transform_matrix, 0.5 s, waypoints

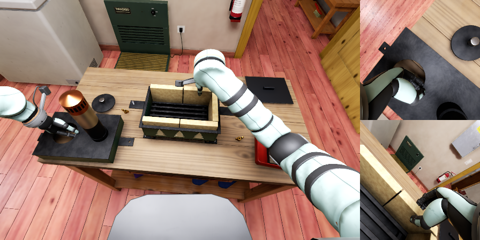R 531 -75 133, -3 -3 -100, 100 -9 -3, 14, tips 13 24 104, 20 51 105, 5 51 105. L 397 367 60, -9 -83 -55, -4 -55 84, 0, tips 14 -41 99, 22 -51 107, 7 -50 108. Base. Camera 118 2 600, 52 -1 -85, -1 -100 0
right matrix: 0.087 0.996 -0.033 0.531 0.996 -0.088 -0.028 -0.075 -0.031 -0.030 -0.999 0.133; gripper: 0.014; thumb: 0.013 0.024 0.104; index: 0.020 0.051 0.105; middle: 0.005 0.051 0.105
left matrix: 0.995 -0.041 -0.088 0.397 -0.096 -0.548 -0.831 0.367 -0.014 0.835 -0.550 0.060; gripper: 0.000; thumb: 0.014 -0.041 0.099; index: 0.022 -0.051 0.107; middle: 0.007 -0.050 0.108
base: 0.000 0.000 0.000

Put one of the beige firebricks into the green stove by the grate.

right matrix: 0.087 0.996 -0.030 0.532 0.996 -0.088 -0.029 -0.075 -0.032 -0.028 -0.999 0.134; gripper: 0.022; thumb: 0.012 0.019 0.104; index: 0.020 0.056 0.105; middle: 0.005 0.056 0.105
left matrix: 0.995 -0.042 -0.087 0.398 -0.096 -0.550 -0.830 0.367 -0.013 0.834 -0.551 0.061; gripper: 0.001; thumb: 0.015 -0.046 0.098; index: 0.019 -0.041 0.104; middle: 0.005 -0.041 0.104
base: 0.000 -0.001 0.001
